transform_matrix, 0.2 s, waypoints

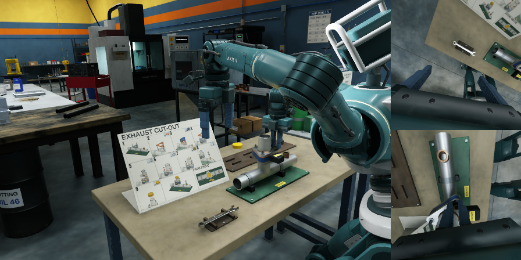R 346 -60 154, 0 1 -100, -99 12 0, 13. L 352 370 335, 0 0 -100, 0 -100 0, 110. Base. Camera -58 1002 554, 59 -76 -28, -80 -60 -4
right matrix: -0.123 -0.992 0.004 0.346 -0.992 0.123 0.008 -0.060 -0.008 -0.003 -1.000 0.154; gripper: 0.013
left matrix: 1.000 0.002 0.000 0.352 0.002 -1.000 0.000 0.370 0.000 0.000 -1.000 0.335; gripper: 0.110
base: 0.000 0.000 0.000

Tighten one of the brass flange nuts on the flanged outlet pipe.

right matrix: -0.538 -0.843 0.004 0.344 -0.843 0.538 0.013 -0.060 -0.013 0.004 -1.000 0.154; gripper: 0.010
left matrix: 1.000 0.001 0.000 0.352 0.001 -1.000 0.000 0.370 0.000 0.000 -1.000 0.335
